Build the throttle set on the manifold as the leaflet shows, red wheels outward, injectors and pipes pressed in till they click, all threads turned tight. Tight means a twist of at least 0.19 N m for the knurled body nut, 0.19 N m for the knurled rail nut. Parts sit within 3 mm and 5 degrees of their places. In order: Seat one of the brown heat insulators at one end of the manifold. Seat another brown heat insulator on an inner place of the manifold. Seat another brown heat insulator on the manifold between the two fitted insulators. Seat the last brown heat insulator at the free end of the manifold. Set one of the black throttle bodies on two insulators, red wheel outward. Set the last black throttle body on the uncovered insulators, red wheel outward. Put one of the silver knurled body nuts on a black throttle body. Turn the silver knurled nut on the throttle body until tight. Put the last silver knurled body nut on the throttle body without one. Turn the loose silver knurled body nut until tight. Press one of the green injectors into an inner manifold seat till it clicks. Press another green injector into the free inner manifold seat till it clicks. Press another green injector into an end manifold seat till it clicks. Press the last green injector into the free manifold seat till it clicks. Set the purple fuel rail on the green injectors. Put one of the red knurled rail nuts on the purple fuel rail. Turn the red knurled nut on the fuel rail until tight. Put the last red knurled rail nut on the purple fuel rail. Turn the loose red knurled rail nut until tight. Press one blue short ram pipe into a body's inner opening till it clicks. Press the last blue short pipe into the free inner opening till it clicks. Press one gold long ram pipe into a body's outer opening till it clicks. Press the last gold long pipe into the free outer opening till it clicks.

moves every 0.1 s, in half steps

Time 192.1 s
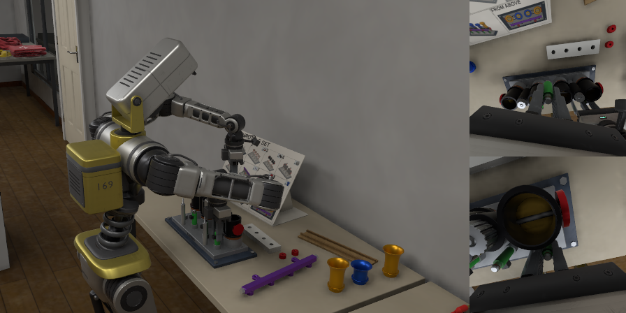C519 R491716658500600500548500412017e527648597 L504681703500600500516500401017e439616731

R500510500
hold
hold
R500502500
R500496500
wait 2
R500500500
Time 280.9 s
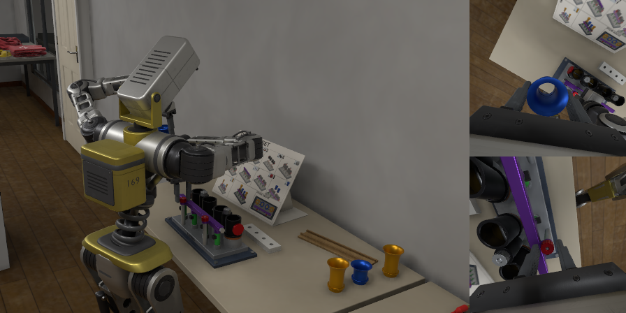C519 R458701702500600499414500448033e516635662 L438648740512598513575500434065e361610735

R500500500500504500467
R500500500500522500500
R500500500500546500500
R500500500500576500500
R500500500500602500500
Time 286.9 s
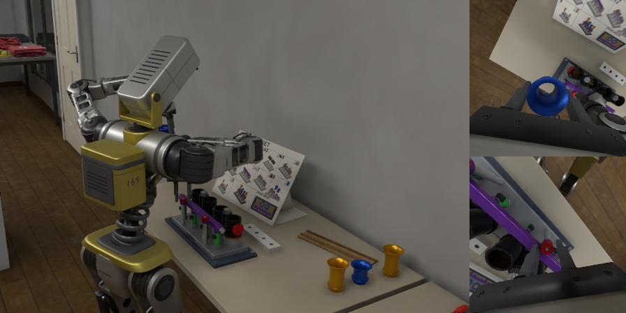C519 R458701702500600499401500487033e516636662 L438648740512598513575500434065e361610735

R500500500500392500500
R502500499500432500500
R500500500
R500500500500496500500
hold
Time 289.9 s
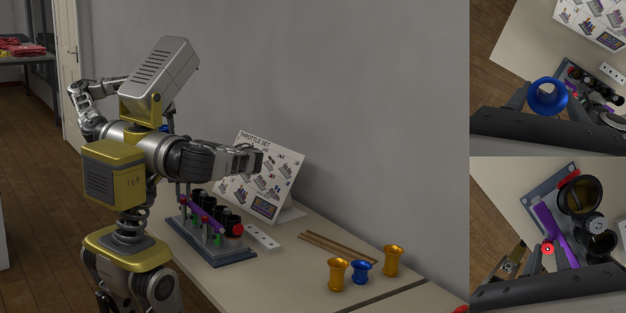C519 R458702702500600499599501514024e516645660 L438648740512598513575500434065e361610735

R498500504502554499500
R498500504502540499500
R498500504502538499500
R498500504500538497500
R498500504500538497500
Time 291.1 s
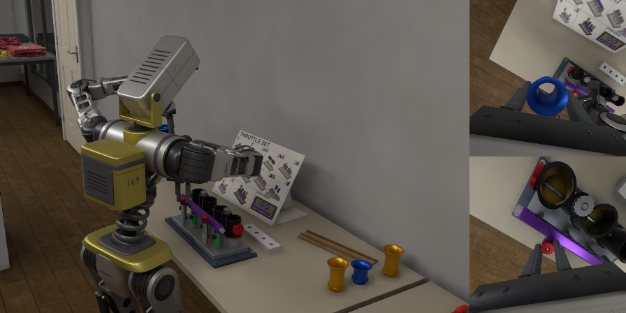C519 R458702702500600499598500479023e516648660 L438648740512598513575500434065e361610735

R500500500500516500500
R500500500500532500500
R500500500500540500500
R500500500500528500500
hold
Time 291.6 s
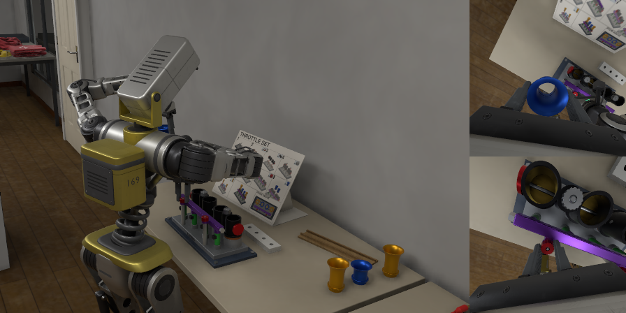C519 R458702702500600499591500458024e516649659 L438648740512598513575500434065e361610735

hold
R500500500500504500514
hold
hold
hold
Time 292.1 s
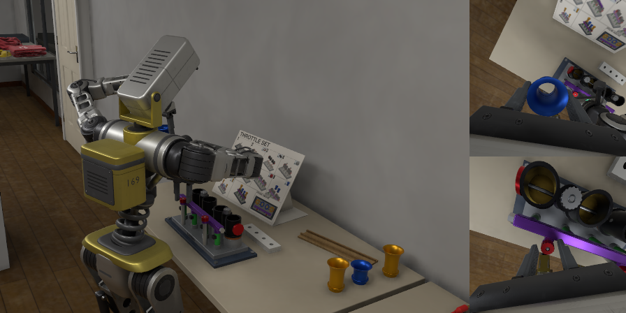C519 R458702702499600499590500457038e516649659 L438648740512598513575500434065e361610735

R500496500
R500480500
R506460498500502500500
R532454482500518500500
R563456463500536500500
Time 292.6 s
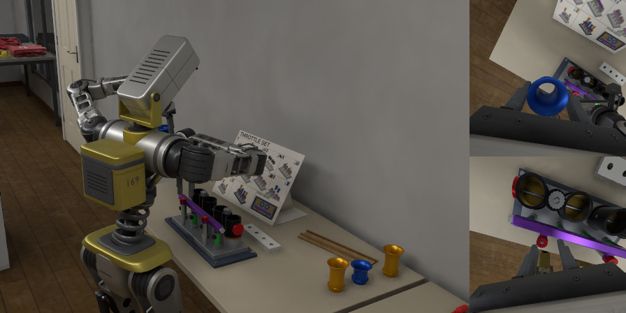C519 R462694699499600499586500448038e519646658 L438648740512598513575500434065e361610735

R585470452500540500500
R591482447499536498500
R593490446499534498500
R595494445500534500500
R595498445500534500500
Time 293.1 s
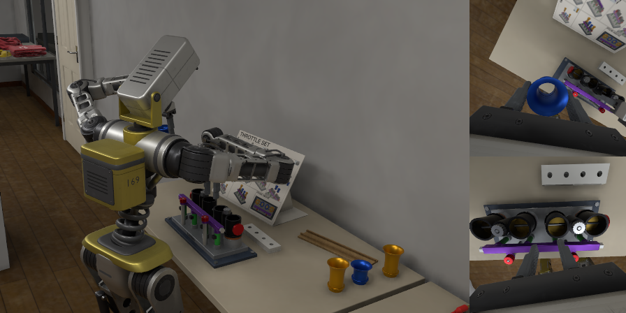C519 R488689685499600500563501423038e538644639 L438648740512598513575500434065e361610735

R595500445499532498500
R593502446499532498500
R593502446500530500500
R596504446500530500500
R596504446499530498500
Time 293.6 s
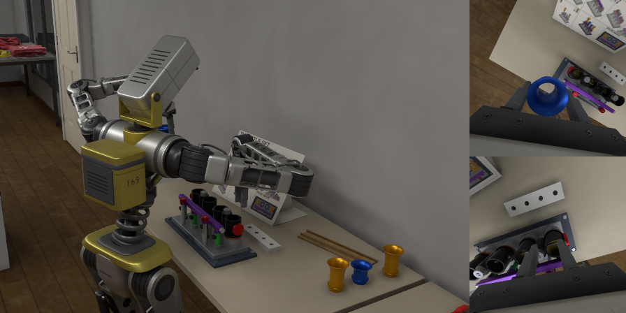C519 R513690670500600500538500408038e549643611 L438648740512598513575500434065e361610735

R593506446499532498500
R593506446500532500500
R593508446500530500500
R596508446499530498500
R594508448499530498500
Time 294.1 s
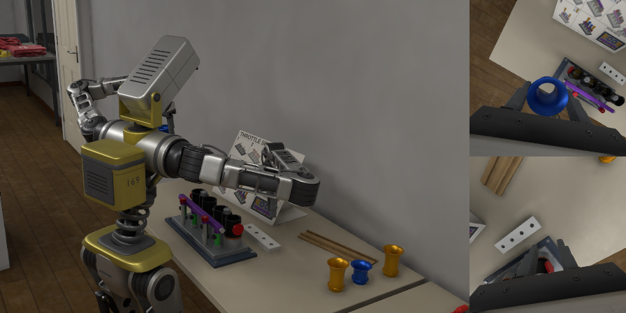C519 R539692656500600500510500400038e550639586 L438648740512598513575500434065e361610735

R593510446500530500500
R593510446500530500500
R595512445500530500500
R594514448499530498500
R594514448500530497500
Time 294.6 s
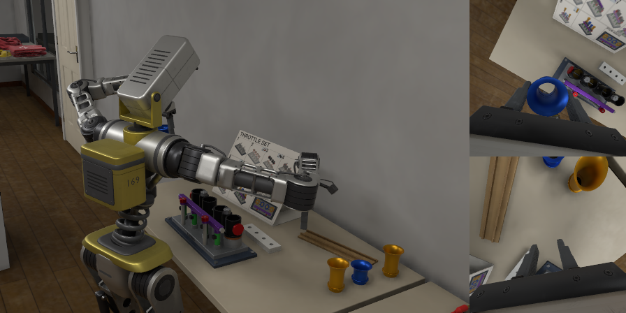C519 R564695641500600500481500402038e547636572 L438648740512598513575500434065e361610735

R593516446500530497500
R593518446500532500500
R591522447500532500500
R591524447499530498500
R590528449499530498500
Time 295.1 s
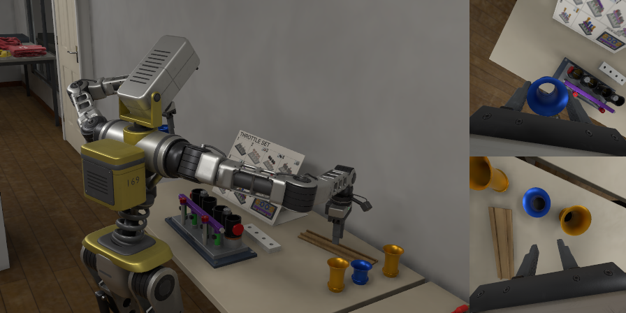C519 R590701626500600500454500411038e546636570 L438648740512598513575500434065e361610735

R587534451502530499500e508508522
R573540460502526499500e509510526
R557542468499522498500
R534540482499516498500
R516532492499508498500
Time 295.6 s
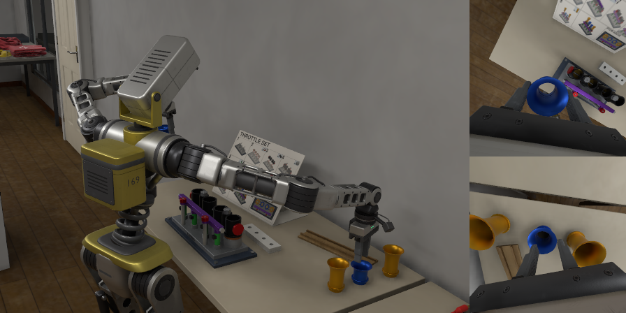C519 R605711617500600500436500423038e548640576 L438648740512598513575500434065e361610735

R506518498
hold
hold
hold
R500500500500502500500
hold
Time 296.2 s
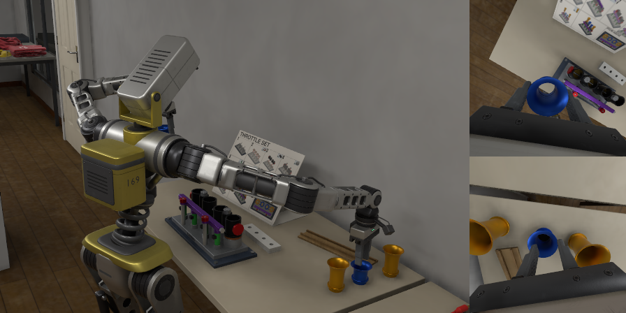C519 R605713617500600500436500423038e548641577 L438648740512598513575500434065e361610735

hold
R503502513500498500540
R506506526503496500540
R505516522503496500528
R502526506500498500500
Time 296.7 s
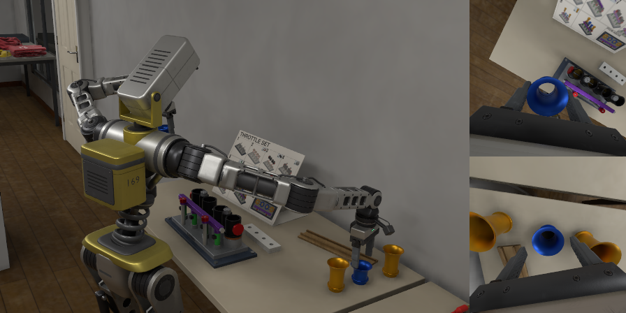C519 R606715621500600501437501422086e548642581 L438648740512598513575500434065e361610735

R500536500
R500540500
R500534500
R500524500
R499516498
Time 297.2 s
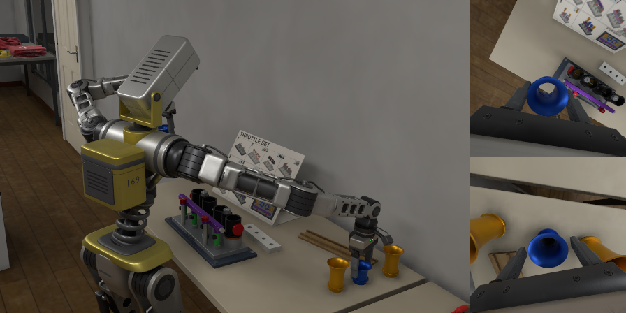C519 R606723621500600500437500422086e548646584 L438648740512598513575500434065e361610735

R500508500
hold
R500500500
hold
hold
R500500500500500500460
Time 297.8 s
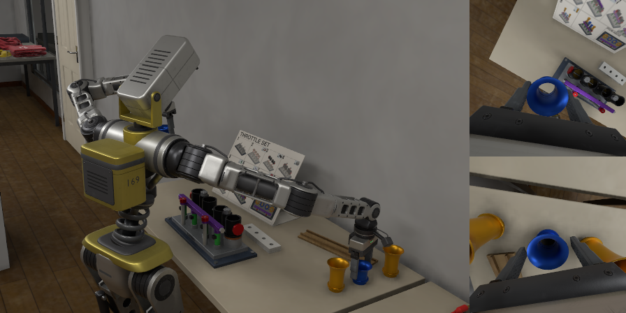C519 R606724621500600500437500422085e548646584 L438648740512598513575500434065e361610735

R500500500500500500460
R500500500500500500460
R500500500500500500490
R500498500500500500490
R500482503500496500490
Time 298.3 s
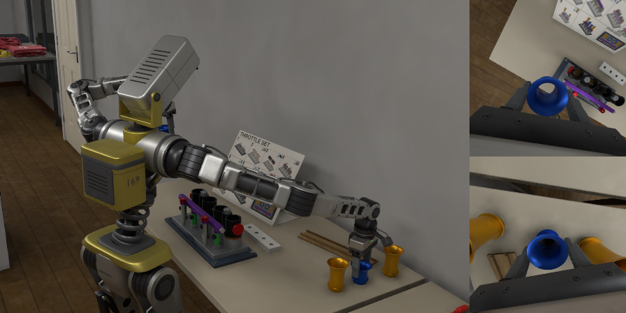C519 R606724621500600500438500422065e548646584 L438648740512598513575500434065e361610735

R495462509500488503500
R481448534499470506500
R465444558498454510500
R449444571496450511500
R438448572496452508500
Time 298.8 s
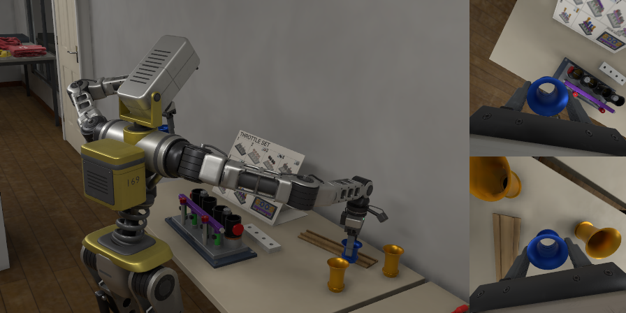C519 R598709634494600497468495405065e549642586 L438648740511598513575500434065e361610735

R430454569495456507500
R423456564495458504500
R421458561496462501500
R418460558496464501500
R415462558497464500500
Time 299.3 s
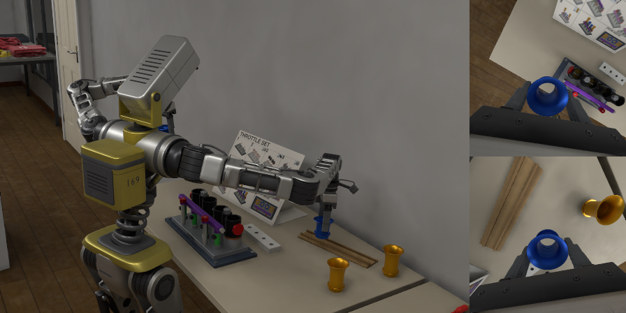C519 R576698650495599491505491401065e550640589 L438648740511598513575500434065e361610735

R413464554499466498500e505486522
R410466551499466498500e505488527
R409468550500466500500
R407470548502466499500
R405470545502468499500
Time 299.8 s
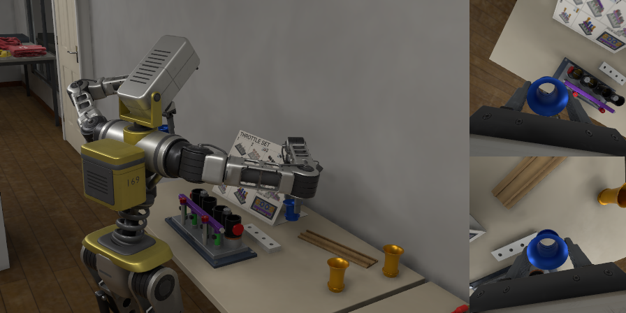C519 R552689664501599490536490407065e551638596 L438648740511598513575500434065e361610735

R402474545502466499500
R401476543504466499500
R401478541504466499500
R400480539504464502500
R397486539504462502500
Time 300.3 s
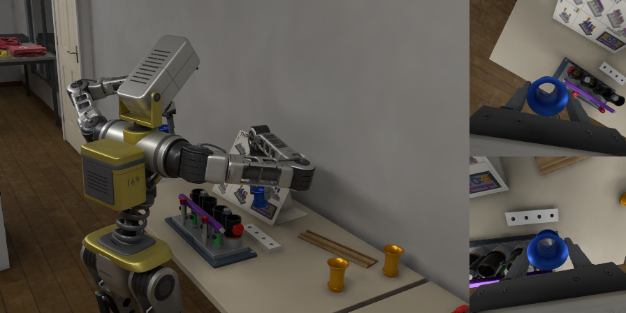C519 R524683675504600494564493424065e550638611 L438648740511598513575500434065e361610735

R396490537505462503500
R395496533505460503500
R396502532505460506500
R408512527505462506500e475504560
R427522519502468506500e479510544
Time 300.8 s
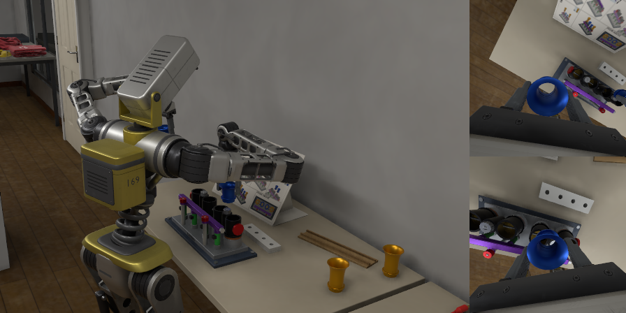C519 R498684684502600499587498452065e545640629 L438648740511598513575500434065e361610735

R455528511501478504500
R478528505500486503500
R494518502
R498506501
R500500500
hold
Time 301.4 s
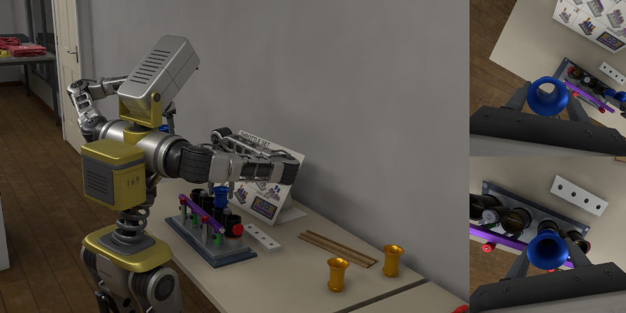C519 R493688685500600499591500459065e542643633 L438648740512598513575500434065e361610735

hold
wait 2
R502504499
R502510499
R502514499
R500514500
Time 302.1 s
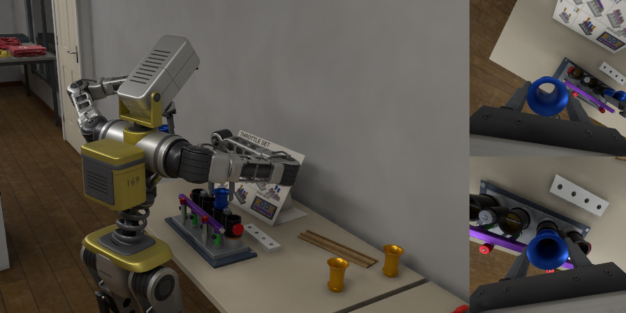C519 R494691685500600499591500459065e542643632 L438648740512598513575500434065e361610735

R500514500
R499512498
hold
R500502500
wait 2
R500502500502498499500
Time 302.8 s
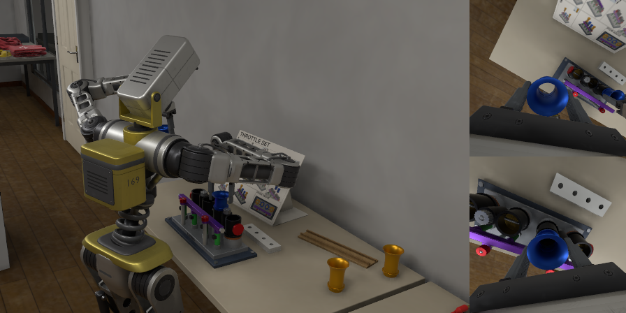C519 R493693684500600499591500459065e542645632 L438648740512598513575500434065e361610735

R500508500
R500514500501500502500
R501518502
R500522500
R500528500
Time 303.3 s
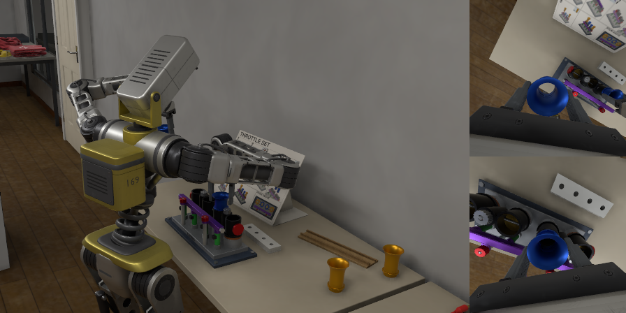C519 R493694685500600501592500460065e542645631 L438648740512598514575500434065e361610735

R500532500
R500534500
R500536500
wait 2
R502530499
R500524500
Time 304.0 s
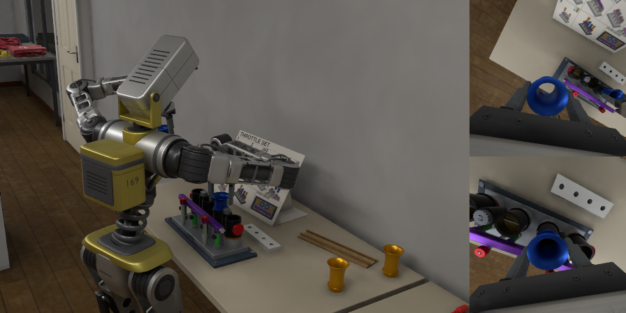C519 R493694685500600501592500460065e542646631 L438648740512598514575500434065e361610735

R500518500
R501512502
hold
R501510502
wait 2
R501504502
R501498502
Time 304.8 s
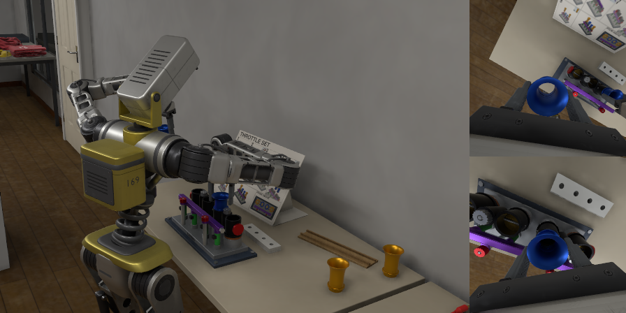C519 R493694684500600500592500460065e542645632 L438648740512598513575500434065e361610735

R501496502
hold
hold
R500500500
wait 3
R500500500500500500521
hold
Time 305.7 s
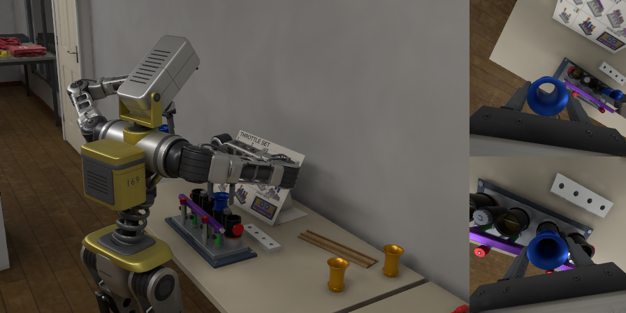C519 R493694684500600500592500460085e542645632 L438648740512598513575500434065e361610735

hold
hold
R500492500
R500470500
R509450495500506500500
